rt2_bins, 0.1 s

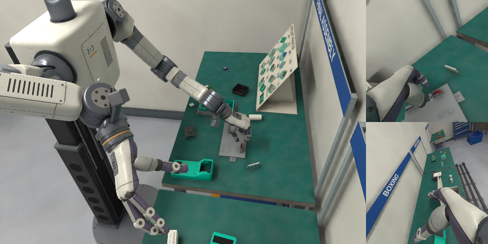R 491 -462 502, 83 4 -56, -11 -97 -23, 96, tips 15 -12 123, 21 106 124, 4 106 125, -13 107 122, -28 104 102. L 589 114 71, 9 0 -100, -99 -5 -9, 8, tips 15 -30 125, 16 -63 125, 6 -44 74, -10 -41 66, -22 -39 60. Camera 618 -739 961, -23 70 -68, 97 22 -9

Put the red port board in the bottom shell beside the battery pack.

0 128 128 128 128 128 128 0 128 128 128 128 128 128 128 128 128 128 128 128 128 128 128 128 127 128 128 128 128 234 128 128 128 128 128 128 128 128 128 128 128 128 128 128 128
